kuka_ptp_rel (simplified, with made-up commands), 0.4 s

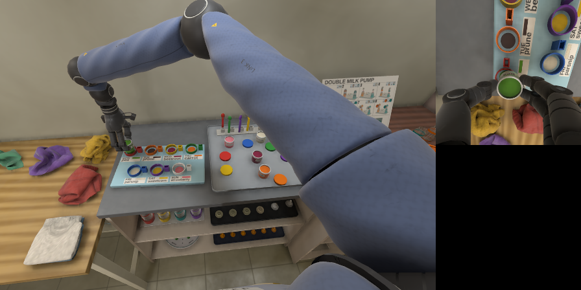R joints 100 -8 -116 66 -68 20 -3, 840 225 95, 0 0 -100, -98 20 0, 41, tips 0 -31 176, 15 31 178, -15 33 178. Torso joints 764. Base. Head -15 46. Camera 137 -22 720, 67 -18 -72, -26 -97 0

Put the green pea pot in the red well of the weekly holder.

PTP_REL {A1 -0.61, A2 -0.39, A3 -0.40, A4 -1.79, A5 0.56, A6 0.32, A7 -1.06}
GRIP(26.2)
